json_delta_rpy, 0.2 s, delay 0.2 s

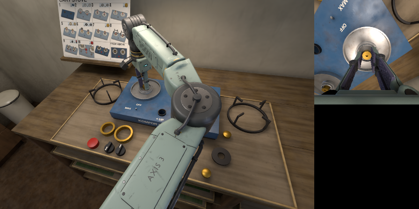R 748 330 112, 0 -1 -100, 37 93 -1, 22. Base. Camera 390 -68 554, 49 46 -74, 62 -78 -8

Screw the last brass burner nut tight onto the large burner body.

{"arm": {"rotation": {"roll": 0.1, "pitch": 0.0, "yaw": -20.2}, "grip": 0.11}}
